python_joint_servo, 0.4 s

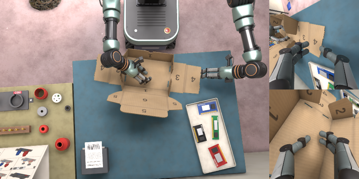R joints 32 -1 62 41 -84 -23, 622 -70 885, 16 67 -73, 88 23 41, 23, tips 0 -18 144, 12 22 147, -12 21 146. L joints 52 12 37 46 -99 -102, 632 212 929, -6 -64 -77, 7 77 -64, 28, tips 0 23 146, 12 -22 147, -12 -22 147. Torso joints 767. Base. Camera 887 -125 2161, -15 0 -99, 0 100 0
right.servo_j([0.561, -0.023, 1.089, 0.715, -1.458, -0.403])
right.gripper.move(0.023)
right.move_thumb(0.000, -0.018, 0.144)
right.move_index(0.012, 0.022, 0.147)
right.move_middle(-0.012, 0.021, 0.146)
left.servo_j([0.904, 0.209, 0.638, 0.804, -1.721, -1.781])
left.gripper.move(0.028)
left.move_thumb(0.000, 0.023, 0.146)
left.move_index(0.012, -0.022, 0.147)
left.move_middle(-0.012, -0.022, 0.147)
torso.move(0.767)
base.move(0.000, 0.000, 0.000)

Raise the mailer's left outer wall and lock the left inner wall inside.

right.servo_j([0.560, -0.010, 1.070, 0.727, -1.459, -0.434])
right.gripper.move(0.037)
right.move_thumb(0.000, -0.033, 0.148)
right.move_index(0.012, 0.022, 0.146)
right.move_middle(-0.012, 0.022, 0.146)
left.servo_j([0.835, 0.210, 0.760, 0.823, -1.741, -1.721])
left.move_thumb(0.000, 0.024, 0.146)
base.move(0.004, 0.014, -0.016)
